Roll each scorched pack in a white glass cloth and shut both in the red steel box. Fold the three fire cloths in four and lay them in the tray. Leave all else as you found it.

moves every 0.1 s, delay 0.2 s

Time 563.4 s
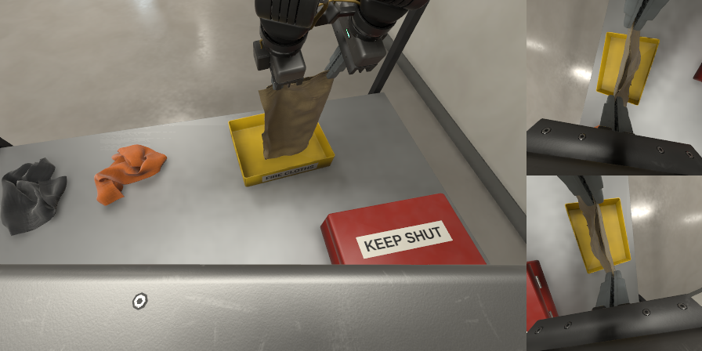C561 R535586359483593531474465590003e601511315 L506586351499593536525535410002e450499316 E500561

R487495527504500501500 L487495527504500501500
R489497526504500501500 L490497526503500500500
R491498524503500501500 L492498524503500500500
R492500524502500501500 L492500524
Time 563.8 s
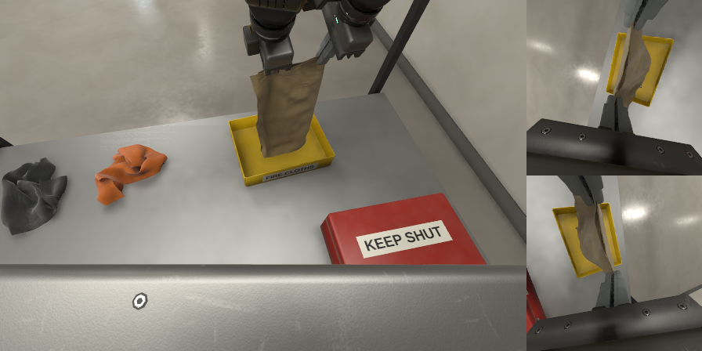C561 R530584369481592535475461589003e596512317 L501584361498592540525539411002e448500317 E500561

R492501525502500501500 L492500525502500501500
R493502524 L493501524502500501500e502504502
R493502523 L494502523e503504502
R495502519502500500500 L495503519502500500500e502504502
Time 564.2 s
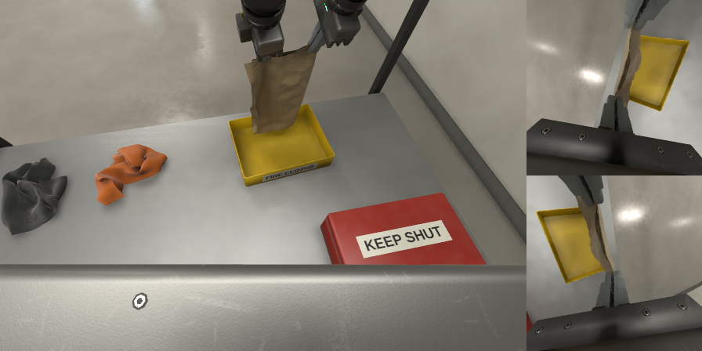C561 R527584379480591537475458588003e591514320 L498584371497591542525541412002e447502318 E500561

R495503515 L496503516
R497504511502500501500 L497504511
R498505507 L498505507501500500500
R500508504 L499508503
